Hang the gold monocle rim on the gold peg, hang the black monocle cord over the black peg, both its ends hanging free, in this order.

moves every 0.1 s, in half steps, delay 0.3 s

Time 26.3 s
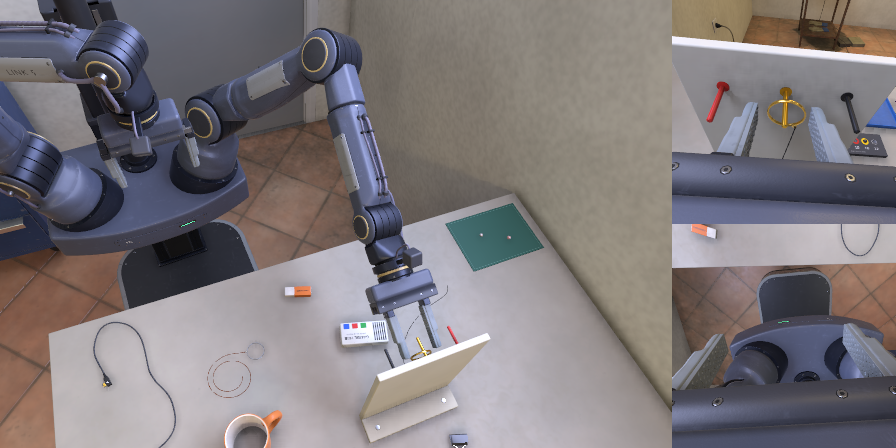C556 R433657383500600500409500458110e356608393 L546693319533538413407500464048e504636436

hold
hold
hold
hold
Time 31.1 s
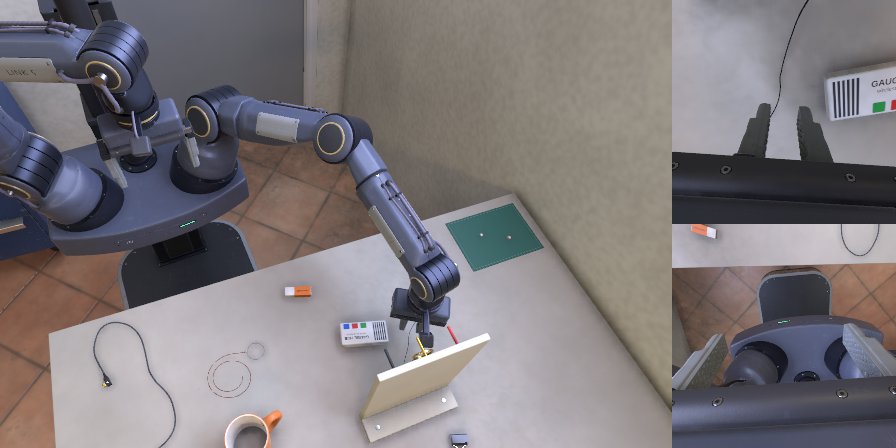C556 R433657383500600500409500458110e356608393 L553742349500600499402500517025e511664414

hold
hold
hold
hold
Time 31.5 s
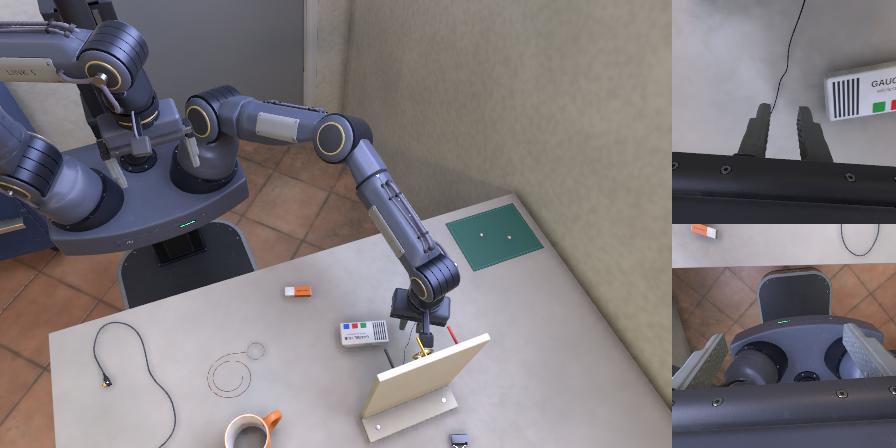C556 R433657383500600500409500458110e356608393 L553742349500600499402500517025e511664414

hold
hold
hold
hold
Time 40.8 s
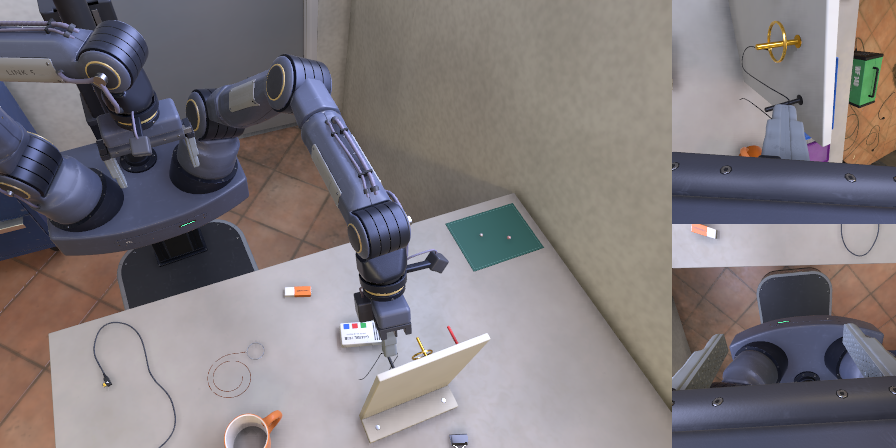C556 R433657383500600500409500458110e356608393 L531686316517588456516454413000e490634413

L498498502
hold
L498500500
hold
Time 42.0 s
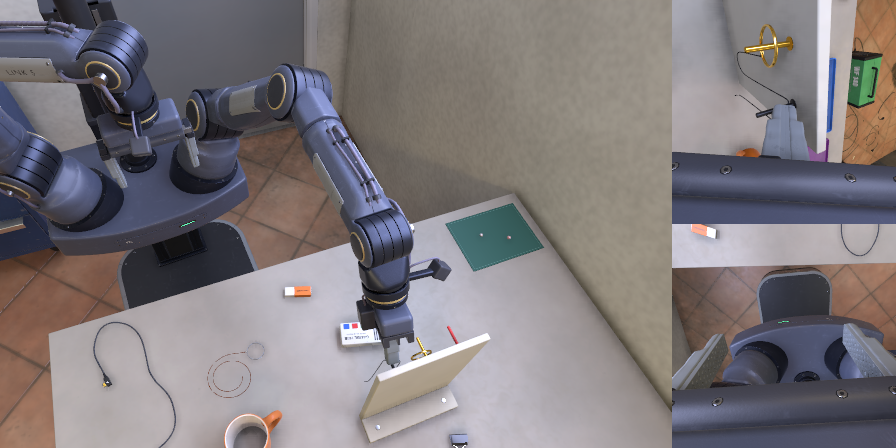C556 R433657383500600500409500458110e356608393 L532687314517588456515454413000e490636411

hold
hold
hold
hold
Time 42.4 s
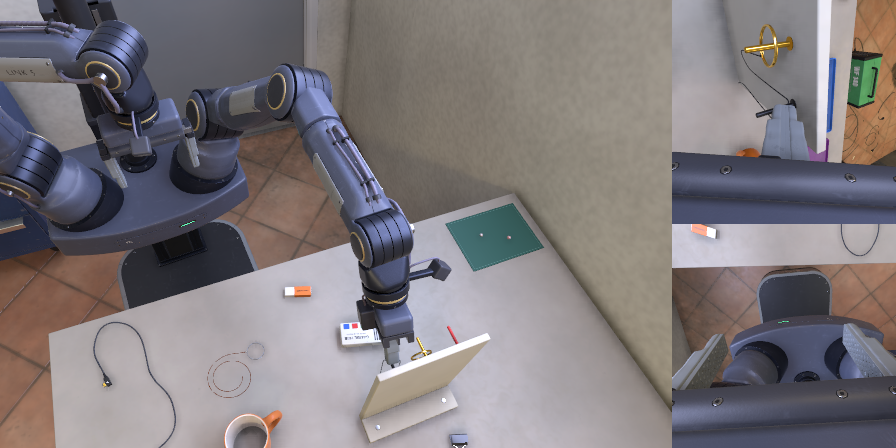C556 R433657383500600500409500458110e356608393 L532687314517588456515454413000e490636411

hold
hold
hold
hold
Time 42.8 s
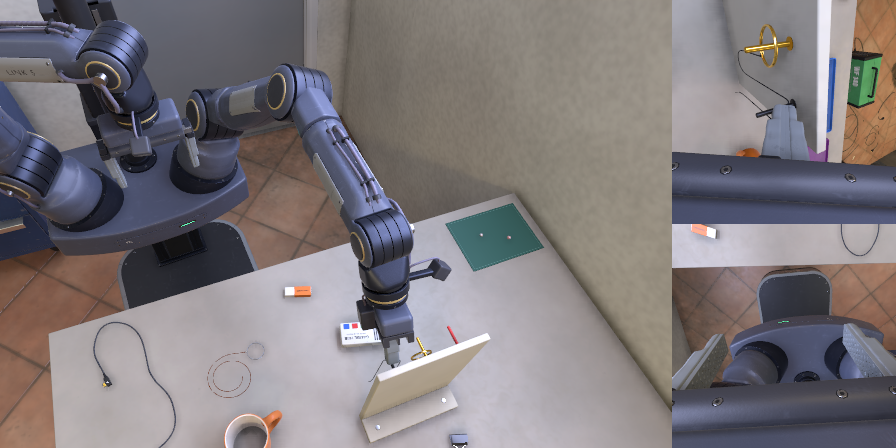C556 R433657383500600500409500458110e356608393 L532687314517588456515454413000e490636411

hold
hold
hold
hold
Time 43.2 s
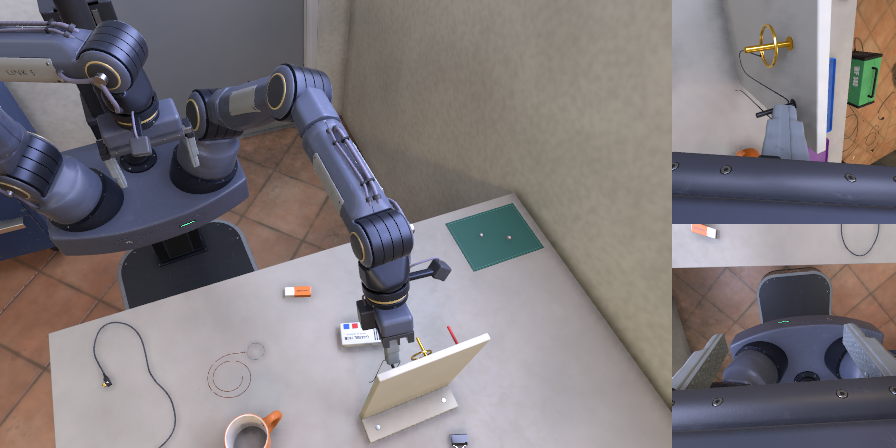C556 R433657383500600500409500458110e356608393 L532687314517588456515454413000e490636411

hold
hold
hold
hold
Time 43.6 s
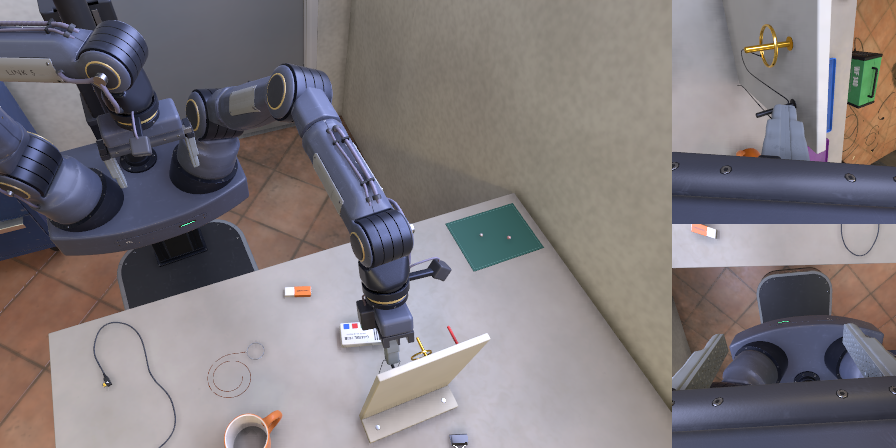C556 R433657383500600500409500458110e356608393 L532687314517588456515454413000e490636411

hold
hold
hold
hold
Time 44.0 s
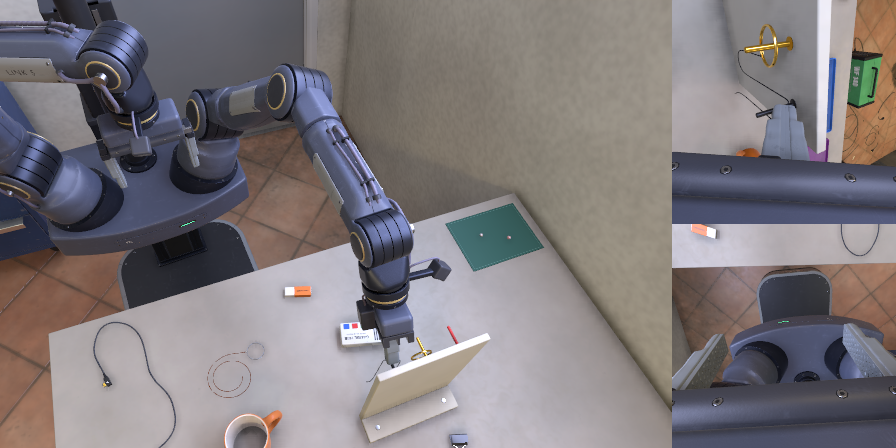C556 R433657383500600500409500458110e356608393 L532687314517588456515454413000e490636411

hold
hold
hold
hold
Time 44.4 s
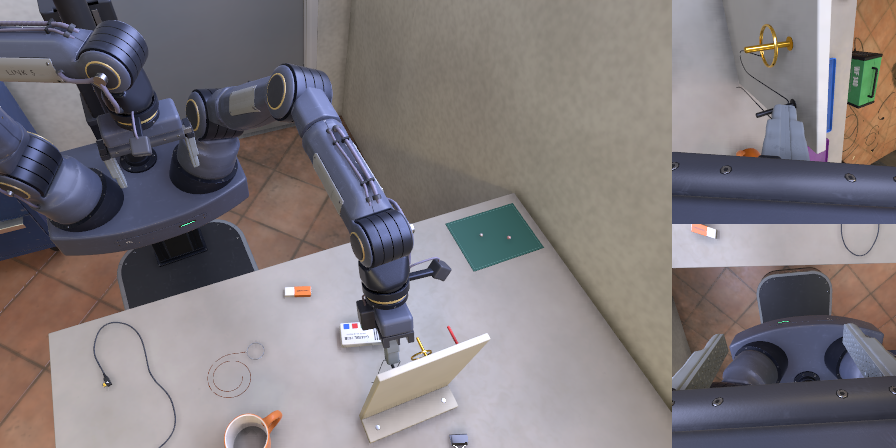C556 R433657383500600500409500458110e356608393 L532687314517588456515454413000e490636411

hold
hold
hold
hold
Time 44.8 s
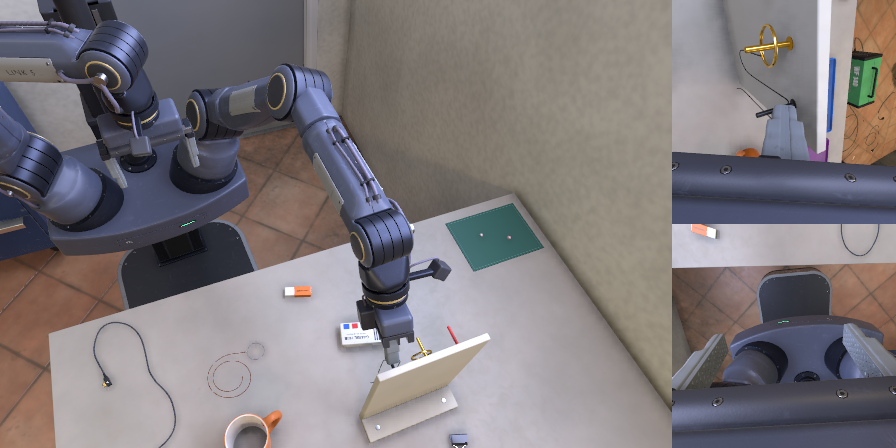C556 R433657383500600500409500458110e356608393 L532687314517588456515454413000e490636411

hold
L498498502500500500513
hold
hold
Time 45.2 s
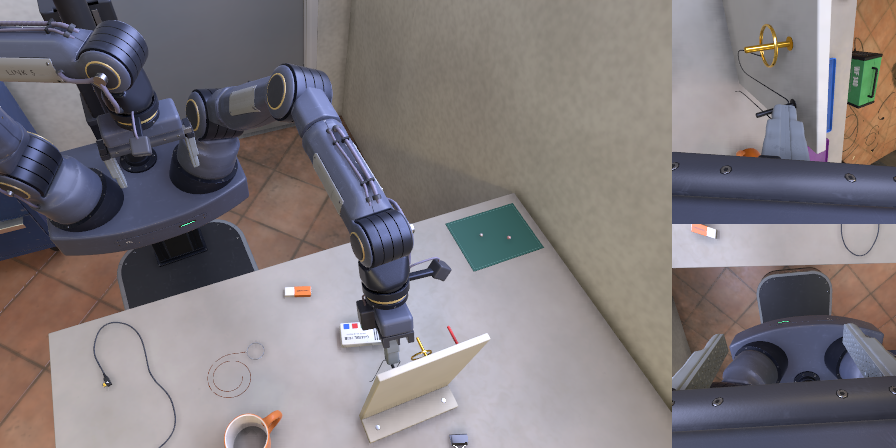C556 R433657383500600500409500458110e356608393 L532687314517588456515454413000e490636411

hold
hold
hold
hold
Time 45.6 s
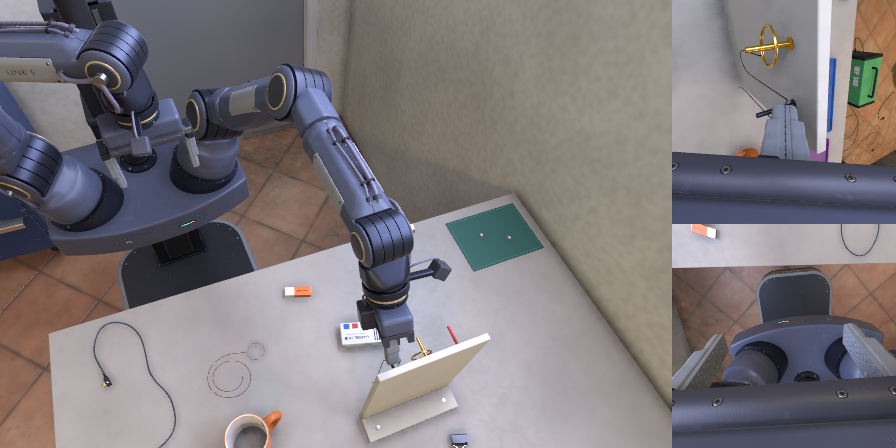C556 R433657383500600500409500458110e356608393 L532687314517588456515454413006e490636411

L495484506
L493462515500500500517
L485444537
L474438562500500500538
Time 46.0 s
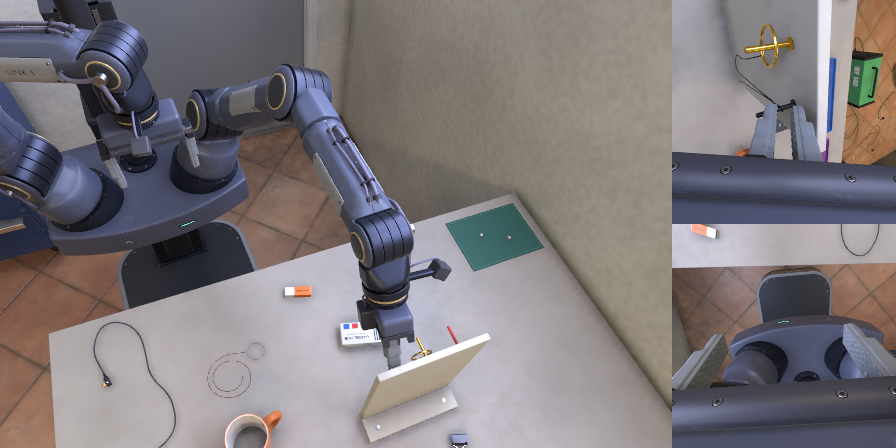C556 R433657383500600500409500458110e356608393 L532687314517588456515454413013e490636411

L467442579
L464448587500500500527
L469464575
L477474558
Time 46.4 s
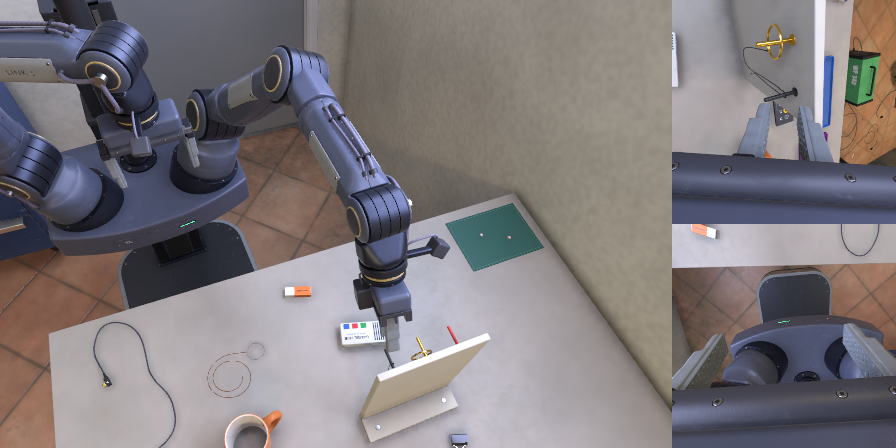C556 R433657383500600500409500458110e356608393 L530678321517588456515454413033e488629419

L485486533
L493492513
hold
hold
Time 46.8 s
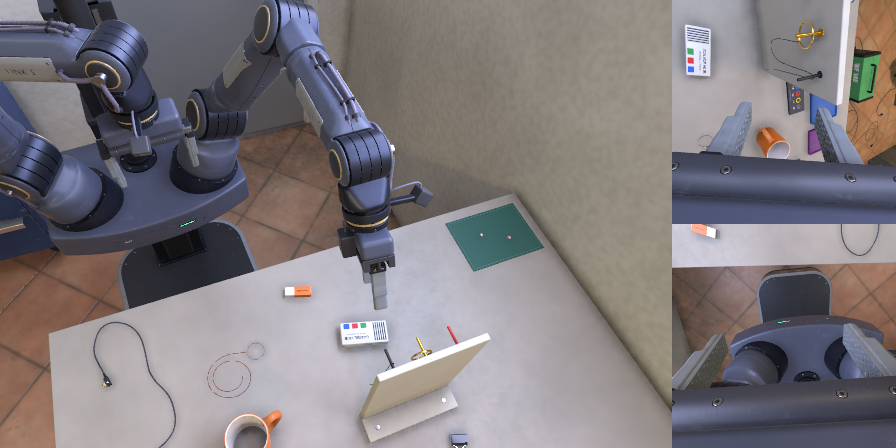C556 R433657383500600500409500458110e356608393 L524669336517588456515453413060e484620434

hold
hold
hold
hold
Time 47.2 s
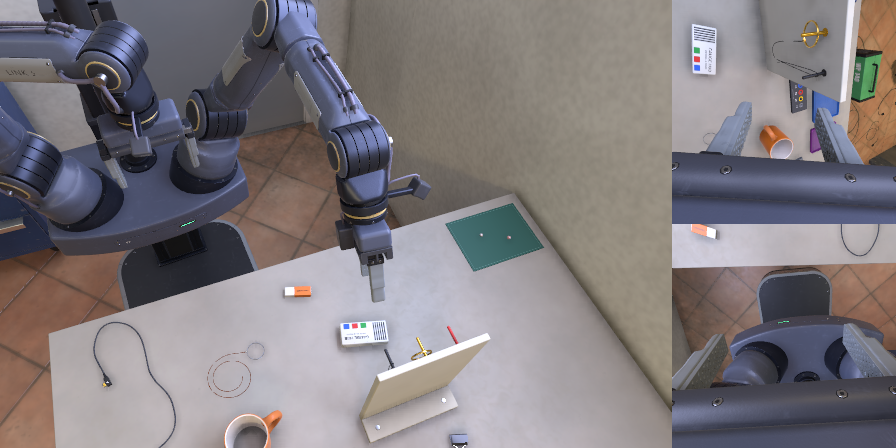C556 R433657383500600500409500458110e356608393 L523669337517588456515454413060e483619436

hold
hold
hold
hold
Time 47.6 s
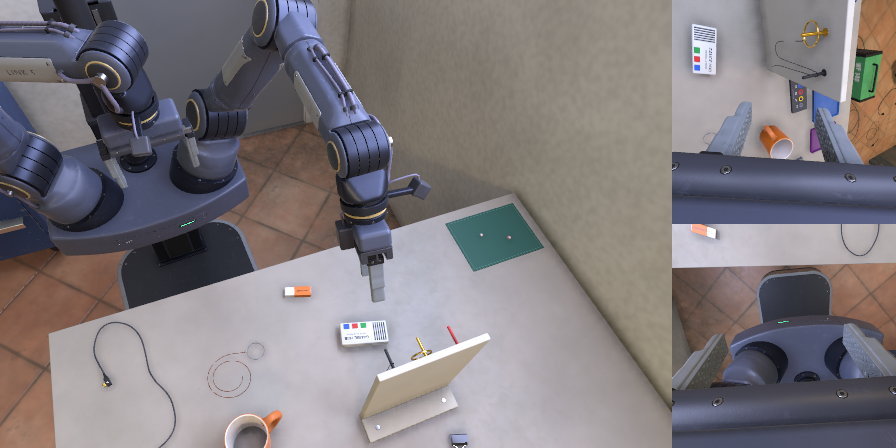C556 R433657383500600500409500458110e356608393 L523669338517588456515454413060e483619436

hold
hold
hold
hold
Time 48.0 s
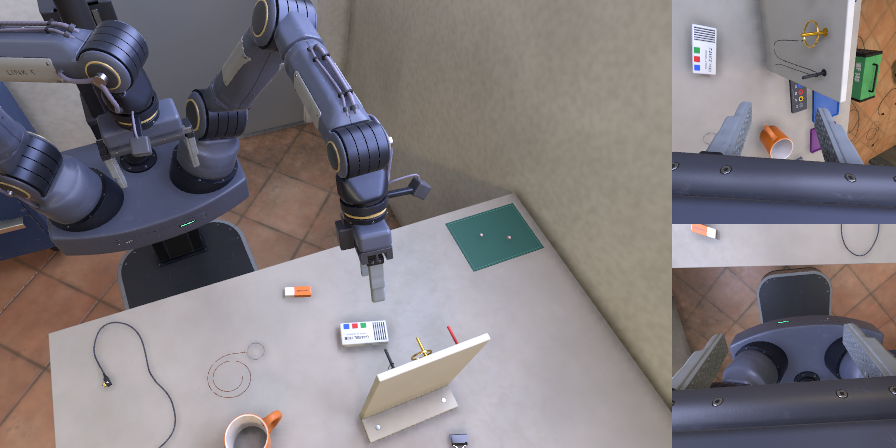C556 R433657383500600500409500458110e356608393 L523669337517588456515454413060e483619436

hold
hold
hold
hold
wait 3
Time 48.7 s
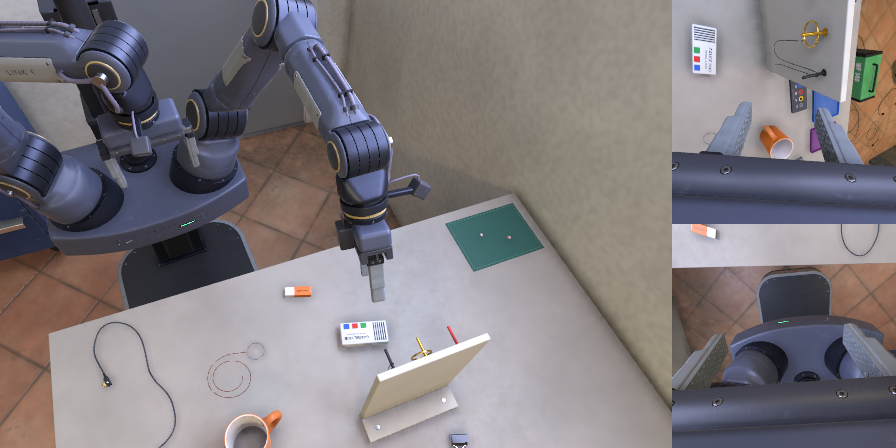C556 R433657383500600500409500458110e356608393 L523669337517588456515454413060e483619436

hold
hold
hold
hold
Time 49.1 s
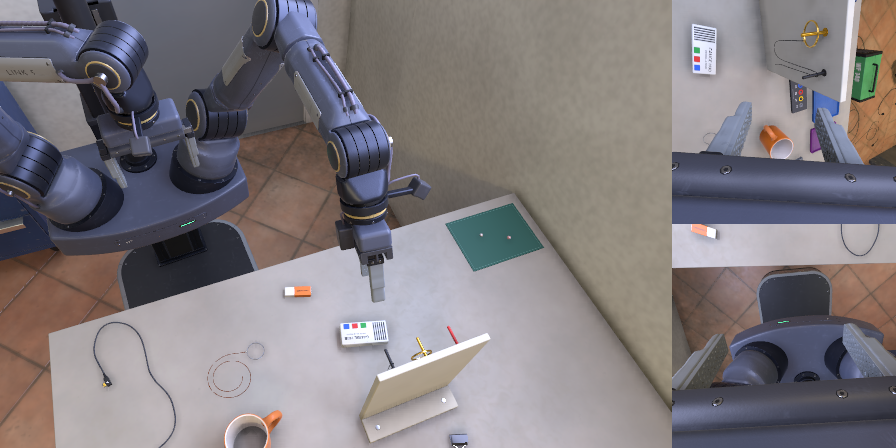C556 R433657383500600500409500458110e356608393 L523669337517588456515454413060e483619436

hold
hold
hold
hold
